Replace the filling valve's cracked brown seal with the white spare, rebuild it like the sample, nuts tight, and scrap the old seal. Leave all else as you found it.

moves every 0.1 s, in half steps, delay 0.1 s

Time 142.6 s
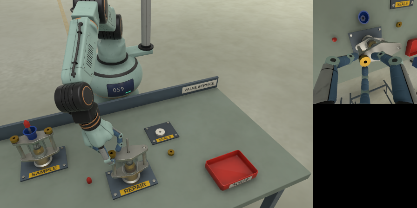C537 R464654380524596509589482458037t500474646i523513646m477514647e447559455

R498502499526606511500
R498500499526608511500
R500500500526608509500
R500500500526608509500
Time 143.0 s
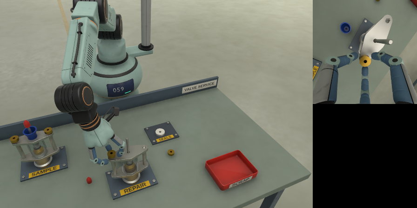C537 R463654380524597510531502405038t500473647i523513646m476514647e447559455

R498500499528606510500
R500500500528606510500
R499502502528610512500
R499500502526608511500t500501499m501499499
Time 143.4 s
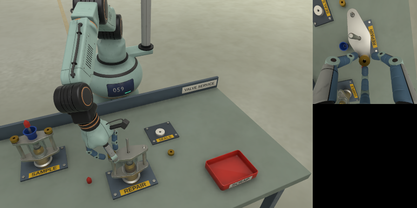C537 R463654380524596510452521415038t500473647i523513646m476514647e447560454

R499500502526608509500t500505498i496497498m505497498
R500500500526608509500t500501500i501500500m500499500
R500500500526608511500t500503499i496498499m504498499
R500500500528610512500t500506498i493496497m507496497
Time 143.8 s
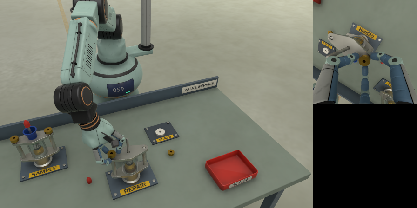C537 R463654381525596510406526480033t500476646i521512645m479512645e447559455

R501500502526610511500t500509497i489494496m511494496
R501500502522600512500t500499501i501501501m499500501
R500498500511562511500t500501500i499500500m501499500
R500500500504520507500t500505498i493497498m505496498
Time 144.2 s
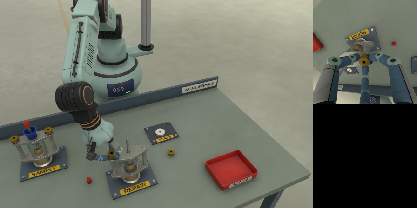C537 R463654381523597509420514558026t500478645i518510644m483510644e448558455

R500500500499498504500t500507497i492496496m508495496
R500500500496486501500t500507498i494496498m506496498
R500500500488452497500i494496498m506496497
R498500499483416493500m507496497
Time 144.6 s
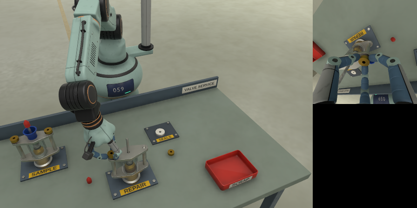C537 R463654381520598508422511562024t500478645i516510644m484509644e448558455

R498500499479398492500
R500500500479394492500t500507497i494495497
R500500500477394492500t500508496i493494496m508497497
R501500498478396490500
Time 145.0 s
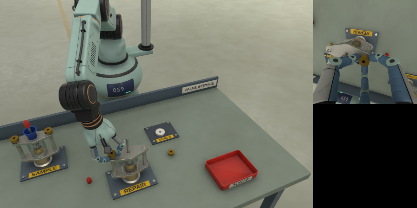C537 R463654381520598508402520495024t500478646i516510645m484509644e448558455

R501500498478394490500m507498498
R500500500477392492500t500507498i494494497m505498499
R500500500479396492500t500508497i493493496m506497498
R500500500479396492500
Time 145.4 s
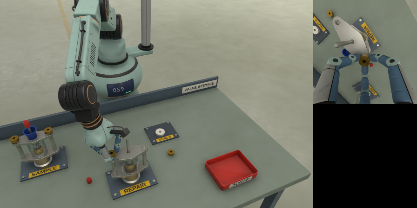C537 R463654381520598508438519424023t500479646i517510645m485509644e448558455

R500500500477394492500
R502500501478396490500i491493494
R502500501480394490500
R502500501477392492500
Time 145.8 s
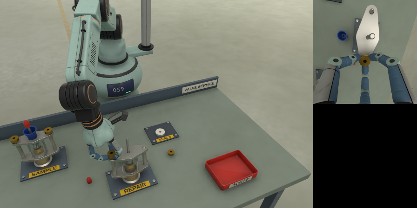C537 R463654380520598508511506401023t500480645i517510646m485509644e448558455

R502500501477394492500
R502500501477394492500t500505498i491491494m506497498
R500502500477392492500
R500502500478394490500
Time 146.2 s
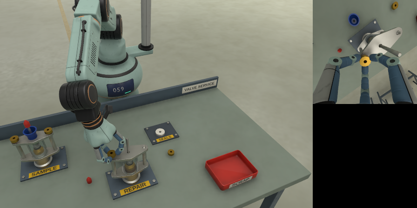C537 R463654380520598508578489439023t500480645i517511645m484510644e449558455

R502502501480396490500
R502502501479394492500
R502502501477392492500
R502502501479402494500
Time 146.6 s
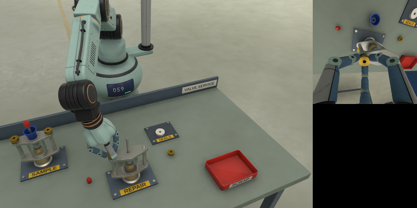C537 R463653381521598508596478515023t500479645i517509644m484509644e448558455

R502502501481430507500t500507498i492494496
R504504501485462519500
R505504504487478525500
R506502502489480526500
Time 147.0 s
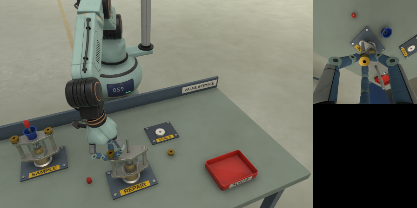C537 R464653381513599505575487565023t500479645i517509644m485509644e451555457

R504498501493472517500
R500494500496468505500
R500494500498480501500
R500496500500492500500
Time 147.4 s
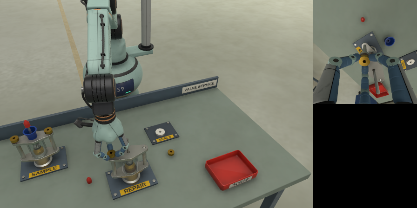C537 R464653381500600500561500579023t500479646i517509644m484509645e455553459

hold
hold
R500492500
R500486500
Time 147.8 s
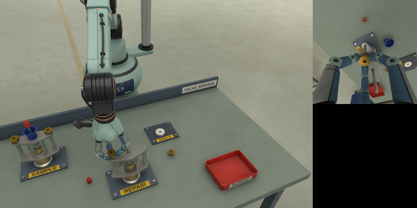C537 R464653381500600500558500581023t500479646i517509644m484509645e455553459

R500482500
R496484499
R477488492
R456492488500506500500
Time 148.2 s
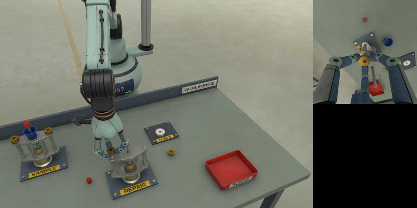C537 R464649381500600500558500581023t500479646i517509644m484509645e455551460

R444496514500532500500
R446502547500560500500
R458514571500580500500
R470530579500592500500
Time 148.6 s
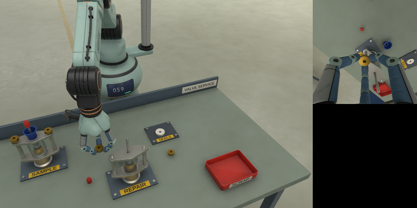C537 R453649384500600500576500565023t500479646i517509644m484509645e450547462

R476546574500596500500
R477558568500596500500
R478564565502598499500
R481564563502596499500
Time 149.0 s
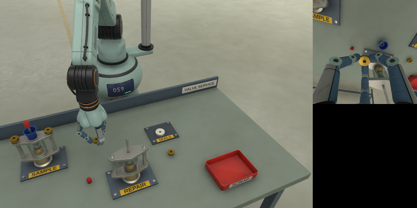C537 R447658401500600499600500500023t500479646i517509644m484509645e447540469

R481564563500596500500
R478568565500598500500
R480570557501596498500
R485574548501594498500
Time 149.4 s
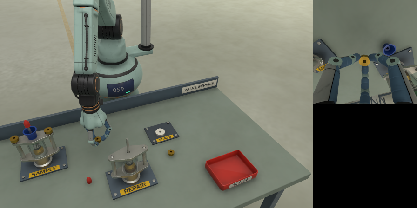C537 R443672415500600500575500434023t500479646i517509644m484509645e446540468

R490570530500582500500
R496562515500566500500
R498540506500538500500
R499524502
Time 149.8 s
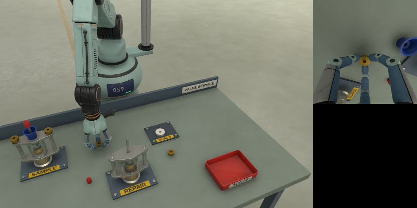C537 R441687422500600500523500403023t500479646i517509644m484509645e444547462

R500514500500502500500
R500514500t500506498i493496497m505498498
R500508500t500502499i498499499m502499499
R500502500t500499500i501500500m499501500
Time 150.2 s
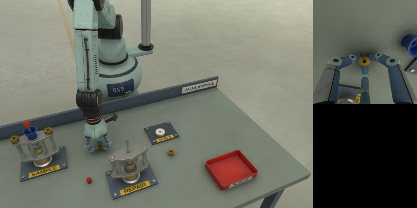C537 R441692422500600500516500401023t500479646i517509644m484510645e444550460

Rt500496500i503501500m497502500
Rt500495500i504502500m496502500
Rt500493500i507504501m493504501
Rt500493501
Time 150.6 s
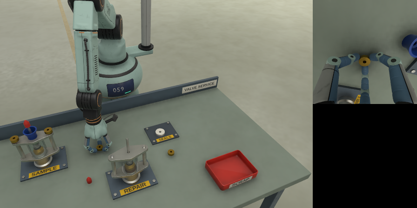C537 R441692422500600500516500401029t500476646i519511645m482511645e444550460

Rt500493501i504502501m495502501
Ri502501501m497501501
Ri501501501
Rt500498501
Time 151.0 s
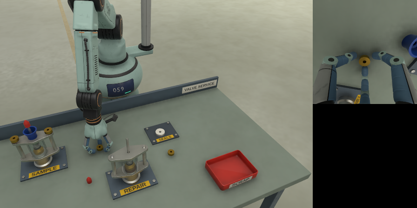C537 R441692422500600500516500401044t500469646i525514646m475514646e444550460

hold
Rt500502500i497498499m503498499
R500498500t500507498i491495497m508495497
R500482500t500502500i501500500m499501500
R501462498t500495500i507505501m492505501
R505436495500496500500
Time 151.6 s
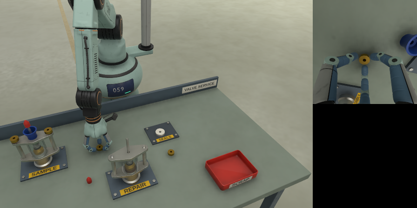C537 R441689422500600500516500401037t500472646i522513645m478513645e444549461

R513416489500494500500t500494501i506504501
R523412477500494500500t500496500i505503500m496503500
R532414467500492500500t500494500i506503500m495503500
R540420461502492501500
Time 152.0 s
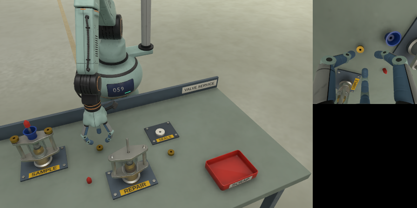C537 R444672419500600499521499402056t500464647i531518646m469518646e446539469

R542420460502494501500t500495500i505502500m495503500
R540422459500494500500i503502500
R540422459501492498500t500495500i504503500m495502500
R540422459501492498500
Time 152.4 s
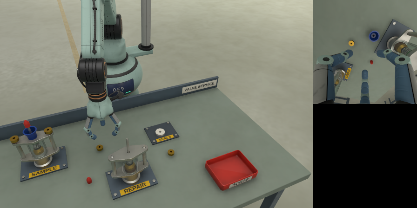C537 R453654410499600500526500403067t500459646i536521646m464521646e450534475

R543422458500494500500t500495500i505503500m495503500
R546428454500494500500m497502500
R549434449500492500500t500495500i505502500m496503500
R555452442500492500500m497502500
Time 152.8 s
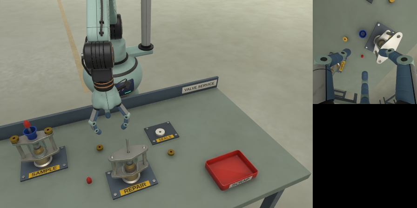C537 R462638400500600500531500405078t500453646i540524646m460523646e453533476

R560474438500494500500
R560508440500492500500
R549538449498492499500t500501500i498499500m501499500
R527570470i499500500
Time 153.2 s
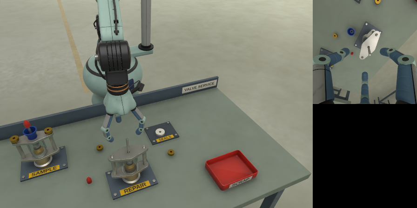C537 R475635387499600501537501407083t500450646i543525646m457525646e459542468

R509592490
R501588498
R500572500
R500550500
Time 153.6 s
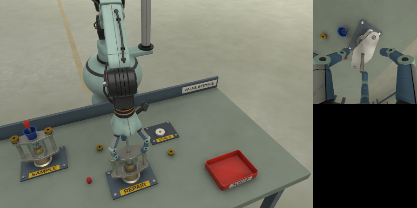C537 R477653384499600500537500407081t500451646i542524646m458524646e461551461

R499530502
R499512502
R499504502
hold
